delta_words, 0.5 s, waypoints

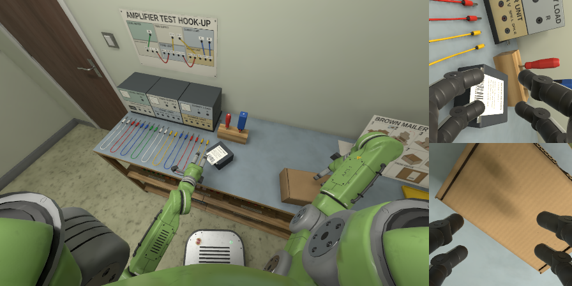R 495 613 259, 5 100 7, -86 8 -50, 70, tips 18 -43 145, 18 43 145, -18 43 145, -18 -43 145. L -71 624 351, 19 41 89, 39 -87 31, 32, tips 18 24 146, 18 -24 146, -18 -24 147, -18 24 147. Base. Camera 783, 0 81 58, 100 0 0

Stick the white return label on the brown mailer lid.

R left 1 open 1t500500500i500500500m500500500r500500500 L right 19 down 77 away 35 cw 1 open 1t500500500i500500500m500500500r500501500 B500500500
